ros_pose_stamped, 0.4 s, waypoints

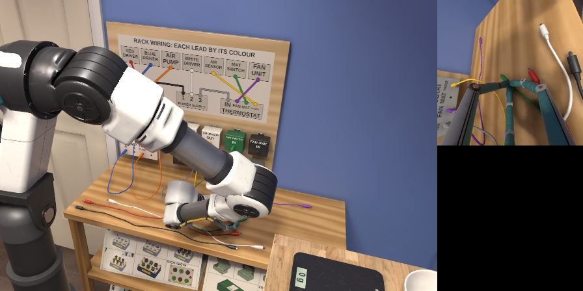R 449 -444 763, 47 -58 -67, -42 52 -74, 1, tips 0 -7 200, 6 2 201, -6 2 201. Base. Camera -521 -507 1629, 86 12 -50, 17 -99 4
pose: {position: {x: 0.4494, y: -0.4444, z: 0.7634}, orientation: {x: -0.305, y: 0.861, z: -0.383, w: 0.137}}
gripper: {position: 0.0005}
thumb: {thumb_x: 0.0000, thumb_y: -0.0073, thumb_z: 0.2002}
index: {index_x: 0.0061, index_y: 0.0018, index_z: 0.2013}
middle: {middle_x: -0.0061, middle_y: 0.0018, middle_z: 0.2012}
base: {forward: 0.0000, left: 0.0000, turn_left: 0.000}

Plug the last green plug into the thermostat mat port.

pose: {position: {x: 0.4464, y: -0.4410, z: 0.7946}, orientation: {x: -0.305, y: 0.861, z: -0.384, w: 0.137}}
gripper: {position: 0.0074}
thumb: {thumb_x: 0.0000, thumb_y: 0.0072, thumb_z: 0.1948}
index: {index_x: -0.0108, index_y: -0.0060, index_z: 0.1928}
middle: {middle_x: 0.0109, middle_y: -0.0060, middle_z: 0.1927}
base: {forward: 0.0001, left: 0.0001, turn_left: 0.000}
